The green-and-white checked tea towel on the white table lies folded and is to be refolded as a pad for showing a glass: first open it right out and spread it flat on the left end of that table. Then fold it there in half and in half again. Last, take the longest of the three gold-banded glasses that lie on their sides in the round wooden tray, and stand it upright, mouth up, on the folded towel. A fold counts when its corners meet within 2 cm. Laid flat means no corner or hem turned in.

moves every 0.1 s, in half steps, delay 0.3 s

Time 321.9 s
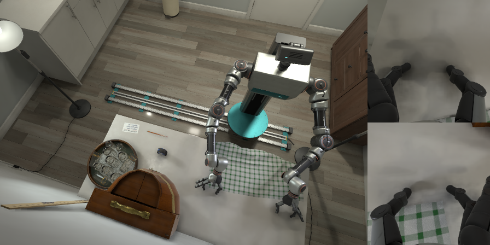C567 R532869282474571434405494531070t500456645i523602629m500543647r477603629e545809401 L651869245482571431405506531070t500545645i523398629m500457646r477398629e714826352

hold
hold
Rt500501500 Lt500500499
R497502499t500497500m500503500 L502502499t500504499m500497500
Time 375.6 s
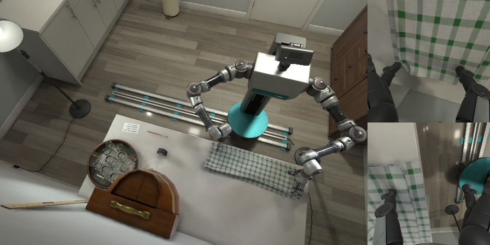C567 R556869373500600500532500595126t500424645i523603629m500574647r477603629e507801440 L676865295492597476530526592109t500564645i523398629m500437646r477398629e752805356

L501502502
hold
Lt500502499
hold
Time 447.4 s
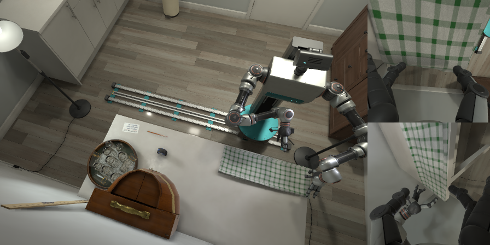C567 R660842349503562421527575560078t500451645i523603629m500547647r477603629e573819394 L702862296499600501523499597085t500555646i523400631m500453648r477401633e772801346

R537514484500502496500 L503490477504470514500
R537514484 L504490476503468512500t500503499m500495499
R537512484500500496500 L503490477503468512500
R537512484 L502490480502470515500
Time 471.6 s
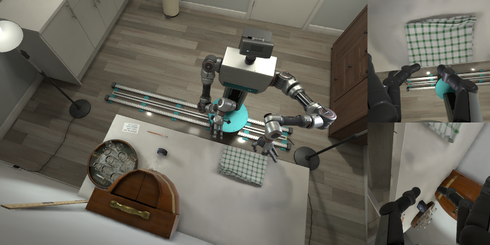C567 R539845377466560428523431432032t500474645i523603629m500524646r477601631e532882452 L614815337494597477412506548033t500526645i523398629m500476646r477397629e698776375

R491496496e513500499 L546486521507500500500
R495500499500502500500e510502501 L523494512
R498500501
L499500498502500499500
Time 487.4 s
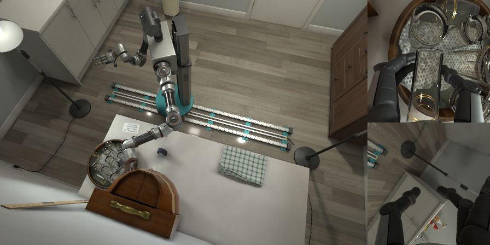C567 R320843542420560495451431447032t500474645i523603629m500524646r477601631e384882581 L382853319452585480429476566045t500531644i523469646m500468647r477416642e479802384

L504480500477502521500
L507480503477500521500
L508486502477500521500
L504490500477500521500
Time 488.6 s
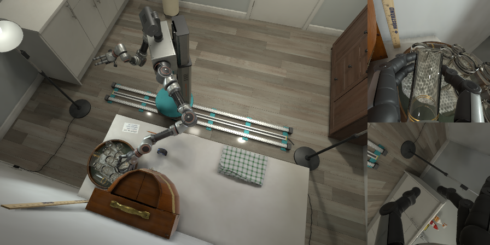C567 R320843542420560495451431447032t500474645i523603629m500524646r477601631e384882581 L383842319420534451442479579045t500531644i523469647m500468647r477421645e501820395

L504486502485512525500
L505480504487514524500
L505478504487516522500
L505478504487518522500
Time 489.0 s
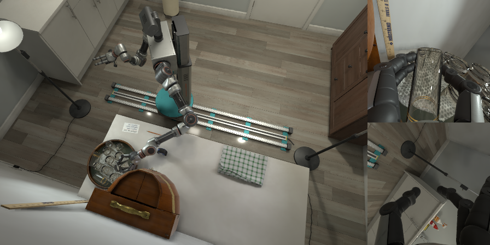C567 R320843542420560495451431447032t500474645i523603629m500524646r477601631e384882581 L383840320413516454451478585045t500531644i523469647m500468647r477421645e501831399

L504476507487518522500e495496496
L505474509489514521500
L506474510488510519500
L510476513488506514500
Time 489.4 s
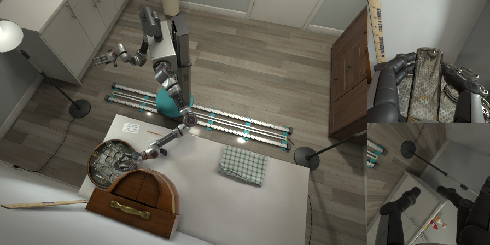C567 R320843542420560495451431447032t500474645i523603629m500524646r477601631e384882581 L384835322406494466468480592045t500531644i523469647m500468647r477421645e500835400

L511482510487504513500
L510484508488504514500
L509490506488502512500
L507498503492502507500
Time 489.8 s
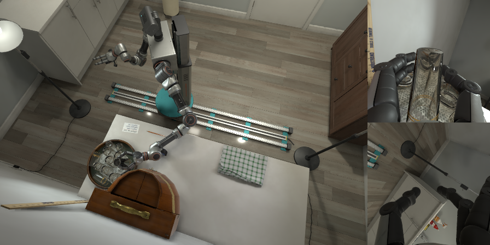C567 R320843543420560495451431447032t500474645i523603629m500524646r477601631e384881581 L385827325406479474477486596045t500531644i523469647m500468647r477421645e500837401

L502506496496502505500
hold
hold
hold
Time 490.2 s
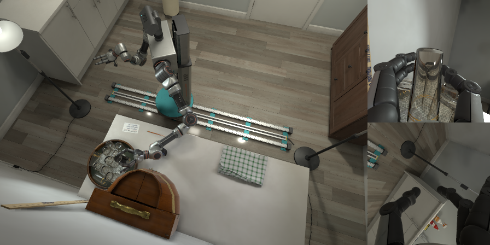C567 R320843543420560495451431447032t500474645i523603629m500524646r477601631e384882581 L387821329408469478480492598045t500531644i523469647m500468647r477421645e499839402

hold
L499520487504498495500
L495520484508498493500
L495514484509500492500
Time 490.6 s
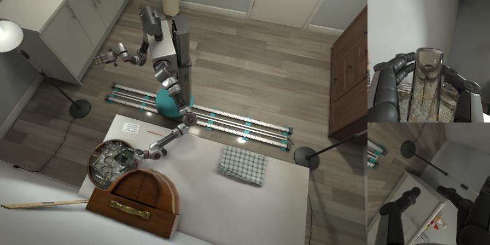C567 R320843543420560495451430447032t500474645i523603629m500524646r477601631e384882581 L387820329408467479480492598045t500531644i523469647m500468647r477421645e499840402

L494508487509500492500
L495498491506500491500
L495494499504500495500
L497496499502500496500
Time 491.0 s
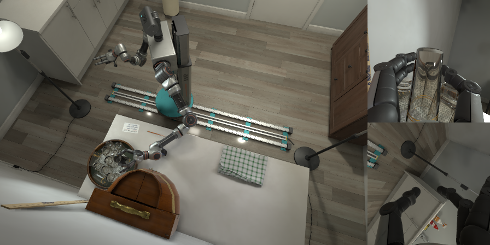C567 R320844542420560495451431447032t500474645i523603629m500524646r477601631e384882581 L386823326407473477479488597045t500531644i523469647m500468647r477421645e500837401

hold
hold
hold
hold
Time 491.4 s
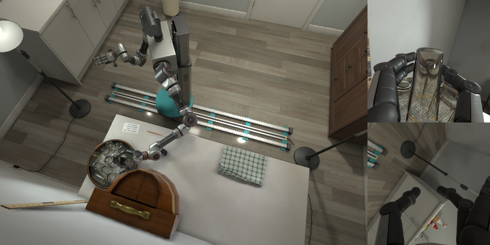C567 R320843542420560495451431447032t500474645i523603629m500524646r477601631e384881581 L385823326406477476479485597045t500531644i523469647m500468647r477421645e500834400

hold
hold
Le503490498
Le508472493
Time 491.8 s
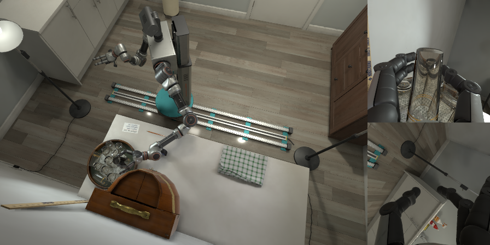C567 R320843542420560495451431447032t500474645i523603629m500524646r477601631e384881581 L385823326406477476479485597045t500531644i523469647m500468647r477421645e500834400

Le510458489
Le509452488
Le507452489
Le502454487
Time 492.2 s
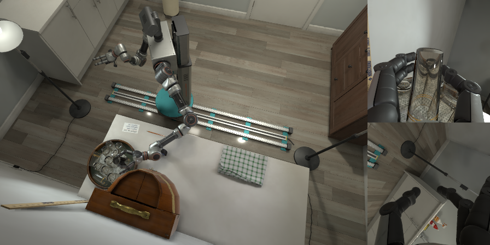C567 R320843542420560495451431447032t500474645i523603629m500524646r477601631e384881581 L385823326406477476479486597045t500531644i523469647m500468647r477421645e501832399

Le499450487
Le496446486
Le495450489
L500500500e494452490
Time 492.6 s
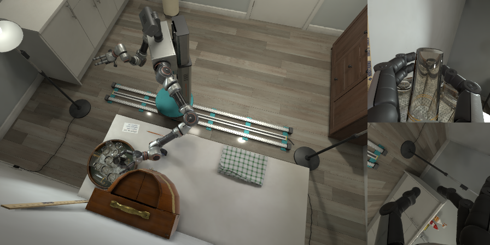C567 R320843542420560495451431447032t500474645i523603629m500524646r477601631e384882581 L385823325406477476479486597045t500531644i523469647m500468647r477421645e502821396

Le487452487
Le486450488
Re501498502 Le484454489
Re500500500 Le483458492
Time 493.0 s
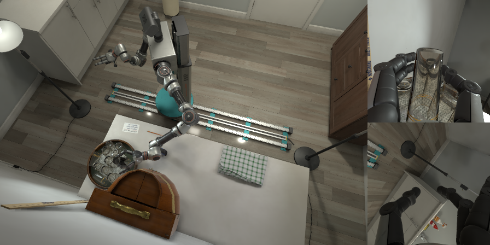C567 R320843542420560495451431447032t500474645i523603629m500524646r477601631e384882581 L385823325406477476479486597045t500531644i523469647m500468647r477421645e501810394

Le480462491
L500500500
hold
hold
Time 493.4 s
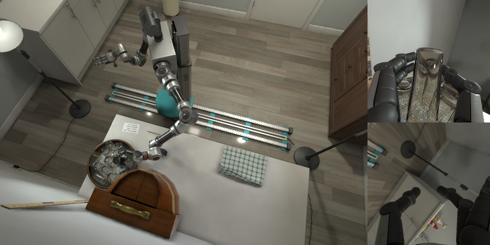C567 R320843542420560495451431447032t500474645i523603629m500524646r477601631e384882581 L385823326406477476479486597045t500531644i523469647m500468647r477421645e498800391

hold
L499498503498492501500e504498502
L500498504496484500500e510498505
L501498506493474500500
L501496509492468498500
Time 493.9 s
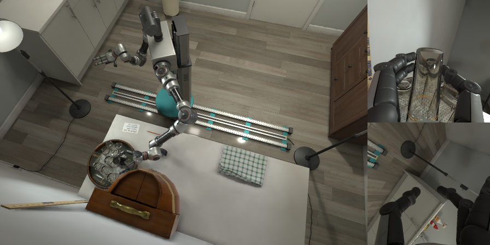C567 R320843542420560495451431447032t500474645i523603629m500524646r477601631e384881581 L385823325406477476479486597045t500531644i523469647m500468647r477421645e497797391

L499498510492466498500
L499498510492466498500
L498498508492466498500
L500498507491466496500
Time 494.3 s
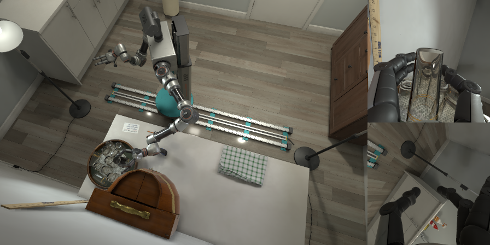C567 R320843542420560495451431447032t500474645i523603629m500524646r477601631e384882581 L386823327413475458459490591045t500531644i523469647m500468647r477421645e500798393

L500500507491464496500
L500498507492468498500
L500498504493486500500
L501496502496504500500
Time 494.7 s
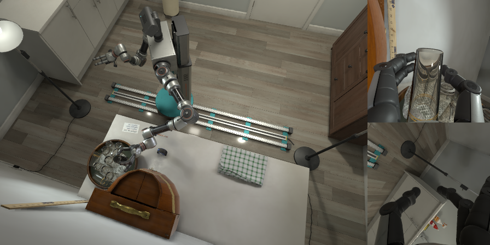C567 R320843542420560495451431447032t500474645i523603629m500524646r477601631e384882581 L385823328424473441440495580045t500531644i523469647m500468647r477421645e499798392

L503496501498520501500
L503498501501532502500
L502498499504536502500e520506509
L500498500504536502500
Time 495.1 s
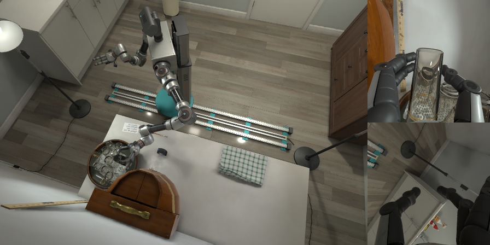C567 R320843542420560495451431447032t500474645i523603629m500524646r477601631e384882581 L385822329430470435432498574045t500531644i523469647m500468647r477422645e497798391

L500498500504536502500
L500498500504536502500
L500498500502536503500
L500498500502530503500
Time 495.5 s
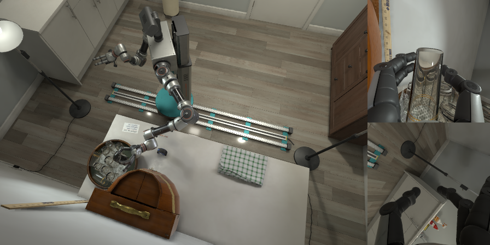C567 R320843542420560495451431447032t500474645i523603629m500524646r477601631e384882581 L385822329418470452451495587045t500531644i523469647m500468647r477422645e500799392

L498494504501506502500
L497488507499482498500
L498484508496468498500
L497486511495466496500
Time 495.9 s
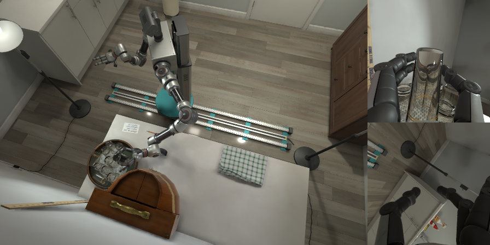C567 R320843542420560495451431447032t500474645i523603629m500524646r477601631e384882581 L385822329409469474475492597045t500531644i523469647m500468647r477422645e498798391

L496488509497466495500
L495488510497466495500e504504502
L495486510497466495500
L495488510498474497500
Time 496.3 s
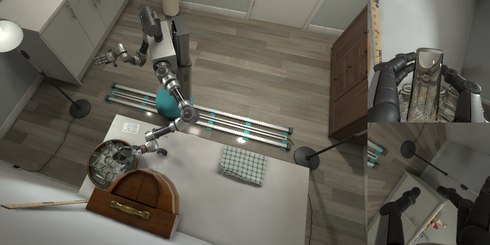C567 R320843542420560495451431447032t500474645i523603629m500524646r477601631e384882581 L385819330415469457457495590045t500531644i523469647m500468647r477422645e501799393

L493490511499498498500
L491492512501522502500
L494494513502534503500
L492496514504536502500
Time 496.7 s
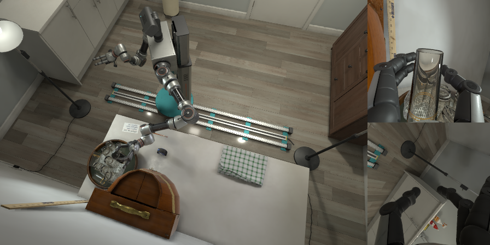C567 R320843542420560495451431447032t500474645i523603629m500524646r477601631e384882581 L383817333426470439437497578045t500531644i523469647m500468647r477422645e500799393

L490498515504536502500
L489498513504534502500
L491498512501528502500
L495498510501520502500e495504496
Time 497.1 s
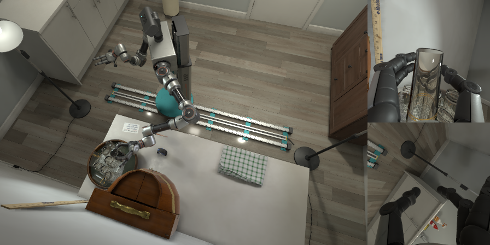C567 R320843542420560495451431447032t500474645i523603629m500524646r477601631e384882581 L381816336415469458458494590045t500531644i523469647m500468647r477422645e502800394

L497498507e499508498
L498498501500504500500
hold
L500500500
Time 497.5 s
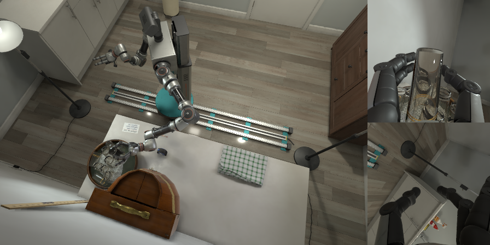C567 R320843542420560495451431447032t500474645i523603629m500524646r477601631e384882581 L379816338409468474475492597045t500531644i523469647m500468647r477422645e501801393

hold
hold
hold
hold
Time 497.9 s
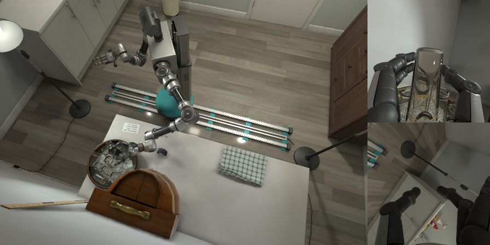C567 R320843542420560495451431447032t500474645i523603629m500524646r477601631e384882581 L379815338408469475476493597045t500531644i523469647m500468647r477422645e501801393

L494484513
L487466524
L477450535497500499500
L472448538493498497500
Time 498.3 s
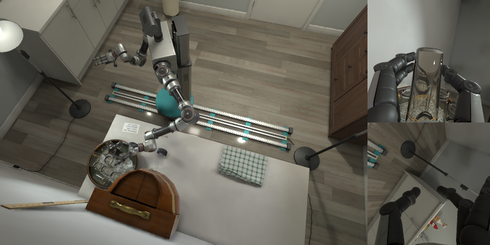C567 R320843542420560495451431447032t500474645i523603629m500524646r477601631e384882581 L379815338408469475476492597045t500531644i523469647m500468647r477422645e501801393

L475464529481498493500
L482482516471500487500
L483490510468500486500
L482492509467498487500
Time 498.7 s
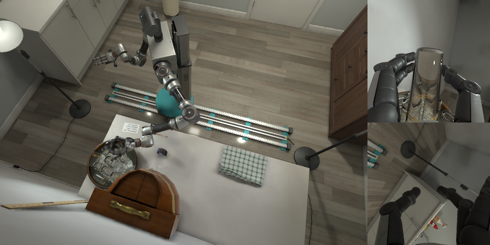C567 R320843542420560495451431447032t500474645i523603629m500524646r477601631e384882581 L374806345408469475476495597045t500531644i523469647m500468647r477422645e503800394

L482492509466498486500
L480494510467498485500
L480494510468498486500
L479496508467498487500
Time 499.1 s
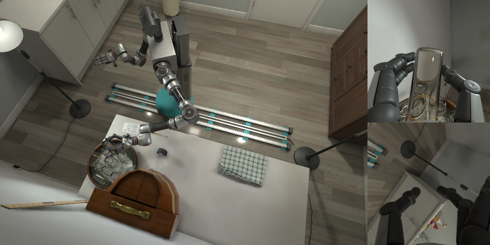C567 R320843542420560495451431447032t500474645i523603629m500524646r477601631e384882581 L370803348405474482475523594045t500531644i523469647m500468647r477422645e501799393

L479496508467498487500
L482494509468498486500e490504495
L480494510468498486500e490506495
L480494510467498487500
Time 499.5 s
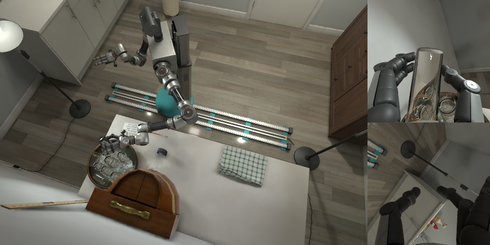C567 R320843542420560495451431447032t500474645i523603629m500524646r477601631e384882581 L365802350403479486478546586045t500531644i523469647m500468647r477422645e499798392

L479494508467500487500
L479494508466504490500
L480496510466504490500
L480496510466504490500
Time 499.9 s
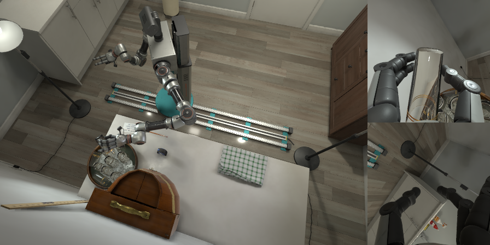C567 R320843542420560495451431447032t500474645i523603629m500524646r477601631e384881581 L360802352401487489483570569045t500531644i523469647m500468647r477422645e496798391

L479494508467504492500
L479496508467504492500
L479494508466506490500
L480494510466506490500
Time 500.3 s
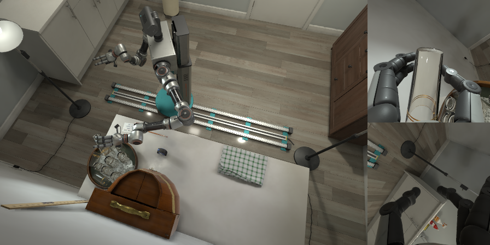C567 R320843542420560495451431447032t500474645i523603629m500524646r477601631e384881581 L356801354400493495491587549045t500531644i523469647m500468647r477422645e493797389

L480496510465504493500
L480494510465504493500
L479494508466504490500
L479496508467504492500
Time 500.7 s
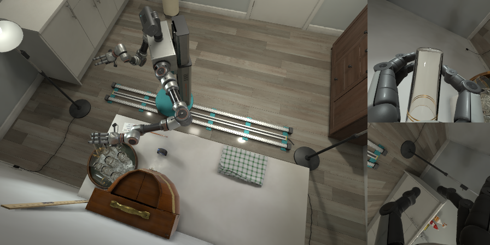C567 R320843542420560495451431447032t500474645i523603629m500524646r477601631e384881581 L352800356400499499499596528045t500531644i523469647m500468647r477422645e489794388

L480494510466508495500
L481492507466510495500
L481496507466512495500
L480496510466512495500
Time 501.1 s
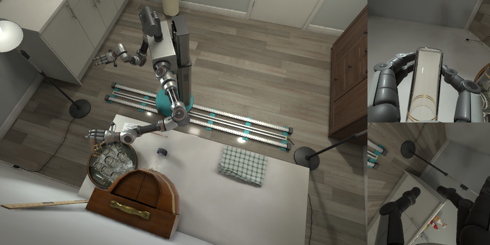C567 R320843542420560495451431447032t500474645i523603629m500524646r477601631e384881581 L346799358400506502506600499045t500531644i523469647m500468647r477422645e484791386

L480494510467510496500
L479494508466510497500
L479494508465512496500
L479496508466512495500
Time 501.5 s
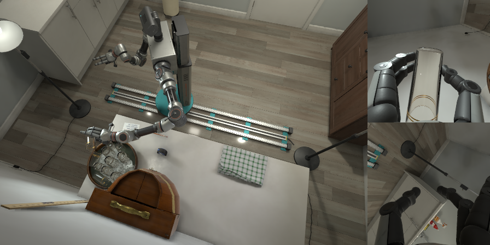C567 R320843542420560495451431447032t500474645i523603629m500524646r477601631e384881581 L342798360401512508509596473045t500531644i523469647m500468647r477422645e479789385

L479496508467510496500
L481494507467510496500
L482494509466512495500
L482494509466512495500t500474491i500524493m500525492r500501500
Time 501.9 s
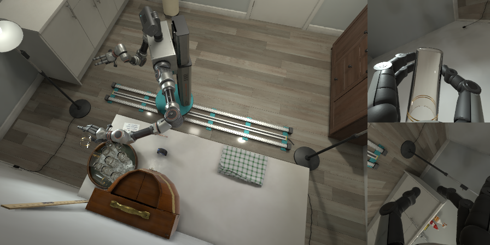C567 R320843542420560495451431447032t500474645i523603629m500524646r477601631e384881581 L337797362402518513509585448045t500531644i523469647m500468647r477422645e473790383

L479492508468514498500
L479492508469516500500
L479494508469516500500
L479494508468516501500
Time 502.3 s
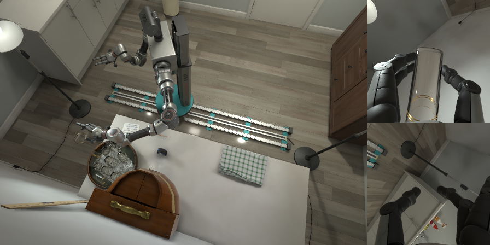C567 R320843542420560495451431447032t500474645i523603629m500524646r477601631e384881581 L333797363404525515507571430045t500531644i523469647m500468647r477422645e468788383

L479492508468516501500
L479492508469516500500
L478494511469518500500
L480496510469518500500
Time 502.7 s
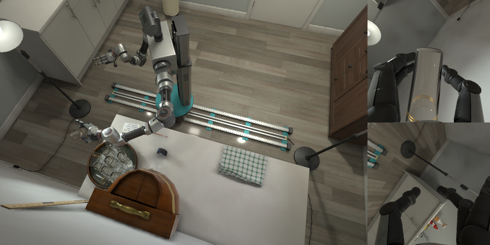C567 R320843542420560495451431447032t500474645i523603629m500524646r477601631e384881581 L328795365407530521496549413045t500531644i523469647m500468647r477423645e460781383

L481496511469516500500
L484496512467516499500
L487498513467516499500
L484498519471516499500
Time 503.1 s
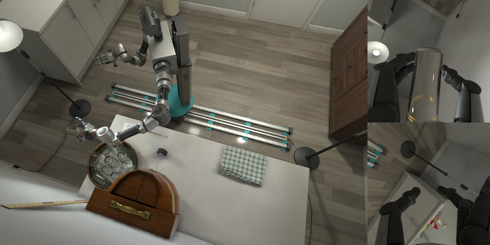C567 R320843542420560495451431447032t500474645i523603629m500524646r477601631e384881581 L323794367410536525484528405045t500531644i523469647m500468647r477423645e454776384

L479504543481508500500
L475514571
L479518588500496500500
L482522593500496500500
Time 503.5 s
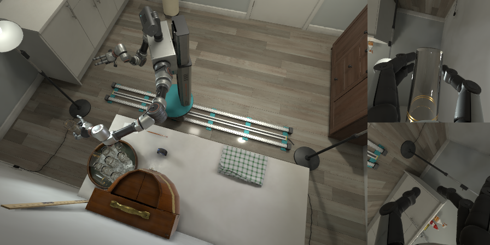C567 R320843542420560495451431447032t500474645i523603629m500524646r477601631e384881581 L320794372414543527473506404045t500531644i523469647m500468647r477423645e449772386

L484522594500496500500
L486524593500496500500
L487524594500496500500
L485524595
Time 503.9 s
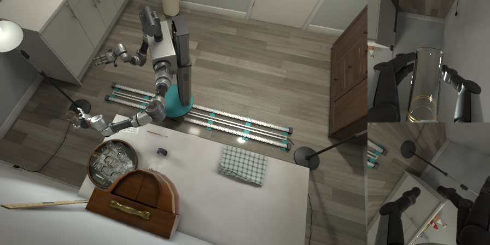C567 R320843542420560495451431447032t500474645i523603629m500524646r477601631e384881581 L315799391413543524475504403045t500531644i523469647m500468647r477423645e449768387

L484524594500498500500
L485524591500496500500
L489518574
L492512552500498500500
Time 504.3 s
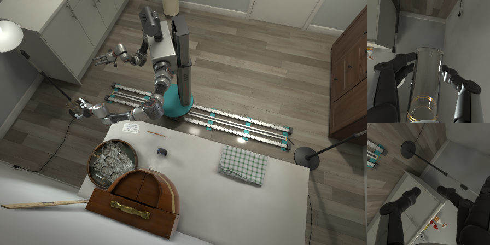C567 R320843542420560495451431447032t500474645i523603629m500524646r477601631e384881581 L312804409412543521478504403045t500531644i523469647m500468647r477423645e445765388

L497506525
L500502507
hold
hold
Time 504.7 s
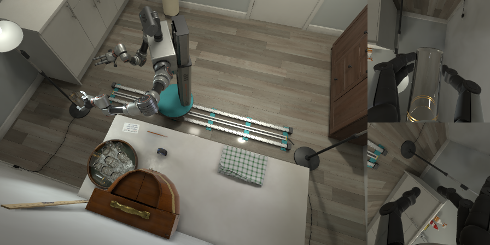C567 R320843542420560495451431447032t500474645i523603629m500524646r477601631e384881581 L308808426412543519481504402045t500531644i523469647m500468647r477423645e438760392

hold
B500500505
B500500513
B500500523
B500500532
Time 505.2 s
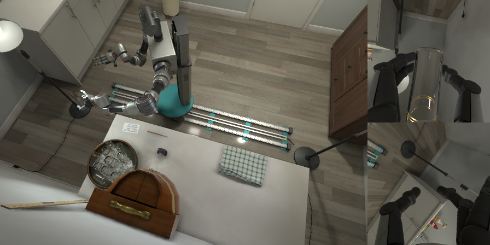C567 R320843542420560495451431447032t500474645i523603629m500524646r477601631e384881581 L309808426412543519481504402045t500531644i523469647m500468647r477423645e438760392

B500500541
B500500548
B500500556
B500500562
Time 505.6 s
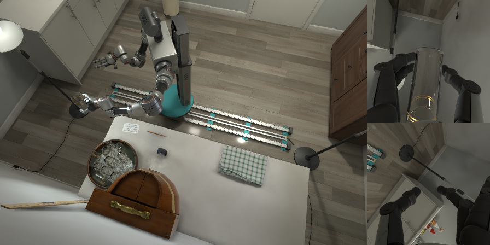C567 R320843531421560489455431443032t500474645i523603629m500524646r477601631e381881574 L318808414411543512489504401045t500531644i523469647m500468647r477423645e453760391

B500500568
B500500572
B500500576
B500500578
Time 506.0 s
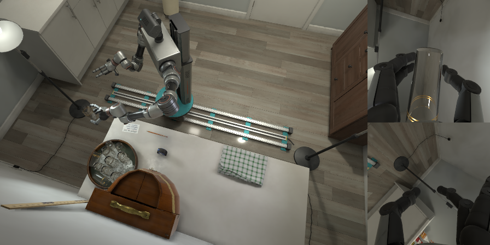C567 R324843506424560475466431436032t500474645i523603629m500524646r477601631e376881559 L343808392410543496506504400045t500531644i523469647m500468647r477423645e481760392

B500500579
B500500579
B500500579
B500500577
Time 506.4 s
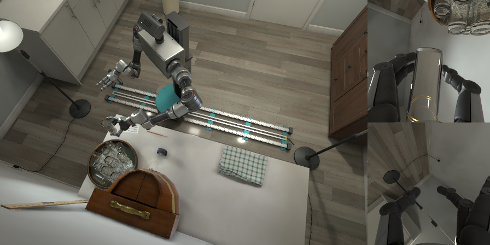C567 R334843480431560460480431431032t500474645i523603629m500524646r477601631e374881544 L376808371413543478527504404045t500531644i523469647m500468647r477423645e507760399

B500500574
B500500569
B500500564
B500500558
